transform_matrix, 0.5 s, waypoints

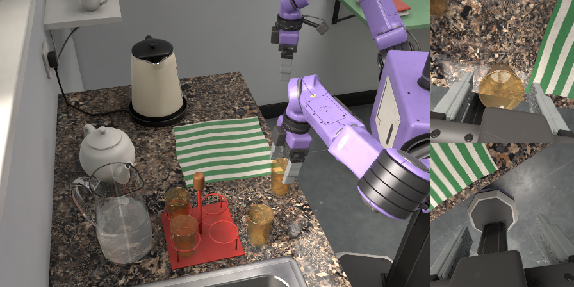R 392 -164 1092, 0 0 -100, 0 -100 0, 94. L 383 144 995, 16 6 -99, 37 -93 0, 80. Base. Camera 430 988 1764, 11 -76 -64, -99 -14 0
right matrix: 1.000 0.001 0.001 0.392 0.001 -1.000 0.002 -0.164 0.001 -0.002 -1.000 1.092; gripper: 0.094
left matrix: 0.914 0.374 0.157 0.383 0.369 -0.927 0.064 0.144 0.170 -0.001 -0.985 0.995; gripper: 0.080
base: 0.000 0.000 0.000

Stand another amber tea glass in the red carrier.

right matrix: 1.000 0.001 0.001 0.392 0.001 -1.000 0.001 -0.164 0.001 -0.001 -1.000 1.092
left matrix: 0.914 0.375 0.158 0.383 0.369 -0.927 0.064 0.144 0.170 0.000 -0.985 0.984; gripper: 0.051
